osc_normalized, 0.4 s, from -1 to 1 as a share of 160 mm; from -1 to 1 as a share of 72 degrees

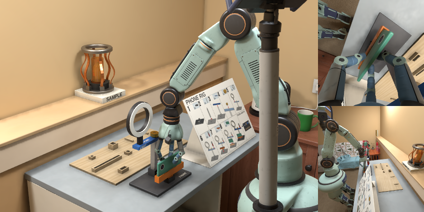R 360 100 966, 1 1 -100, 100 -2 1, 27, tips 0 -22 146, 18 11 146, -19 11 146. Base. Camera -494 1313 1719, 56 -75 -34, -80 -60 1

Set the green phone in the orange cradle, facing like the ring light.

[-0.017, -0.005, 0.210, 0.000, 0.000, 0.000, 0.01, 0.000, -0.129, -0.001, 0.116, 0.062, -0.001, -0.120, 0.060, -0.001, 0.000, 0.000, 0.000]
